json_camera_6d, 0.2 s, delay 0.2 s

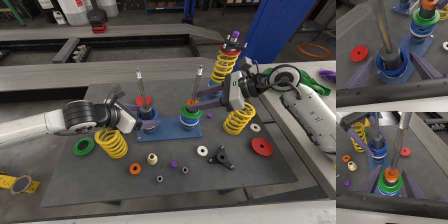R 96 -41 504, -75 17 64, 32 -75 58, 58. L -85 13 549, 47 2 88, 75 52 -41, 100. Base. Head -3 52. Camera 1282, 0 -61 -79
{"right": {"position": [0.096, -0.041, 0.504], "rotation": [-0.583, -0.638, -0.502, 0.323, -0.750, 0.578], "gripper": 0.058}, "left": {"position": [-0.085, 0.013, 0.549], "rotation": [0.469, -0.852, -0.234, 0.748, 0.524, -0.407], "gripper": 0.100}, "base": [0.000, 0.000, 0.000], "head": [-0.061, 0.909]}

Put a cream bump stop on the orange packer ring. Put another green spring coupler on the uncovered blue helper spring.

{"right": {"position": [0.155, -0.052, 0.495], "rotation": [-0.602, -0.668, -0.437, 0.400, -0.727, 0.558], "gripper": 0.058}, "left": {"position": [-0.119, 0.011, 0.504], "rotation": [0.522, -0.815, -0.251, 0.684, 0.576, -0.448], "gripper": 0.100}, "base": [0.000, 0.000, 0.000], "head": [-0.061, 0.909]}
